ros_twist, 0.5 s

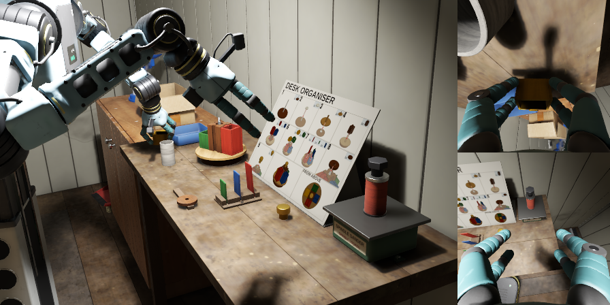R 471 -357 330, 68 10 -73, 15 -99 0, 69, tips 19 -42 131, 19 43 131, -19 42 131, -19 -42 131. L 293 425 60, 11 45 -88, -97 24 0, 45, tips 18 31 131, 19 -30 131, -19 -34 131, -19 34 131. Base. Camera 319 -1172 567, 12 93 -34, 99 -15 -5

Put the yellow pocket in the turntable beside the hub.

right_twist: {linear: {x: 0.001, y: 0.000, z: 0.000}, angular: {x: 0.00, y: 0.00, z: 0.00}}
right_gripper: {position: 0.069}
right_thumb: {thumb_x: 0.000, thumb_y: 0.000, thumb_z: 0.000}
right_index: {index_x: 0.000, index_y: 0.000, index_z: 0.000}
right_middle: {middle_x: 0.000, middle_y: 0.000, middle_z: 0.000}
right_ring: {ring_x: 0.000, ring_y: 0.000, ring_z: 0.000}
left_twist: {linear: {x: 0.139, y: -0.158, z: 0.130}, angular: {x: -0.01, y: -0.01, z: -0.64}}
left_gripper: {position: 0.047}
left_thumb: {thumb_x: 0.000, thumb_y: 0.000, thumb_z: 0.000}
left_index: {index_x: 0.000, index_y: 0.000, index_z: 0.000}
left_middle: {middle_x: 0.000, middle_y: 0.004, middle_z: -0.002}
left_ring: {ring_x: 0.000, ring_y: -0.006, ring_z: -0.002}
cmd_vel: {linear: {x: 0.000, y: 0.000}, angular: {z: 0.000}}
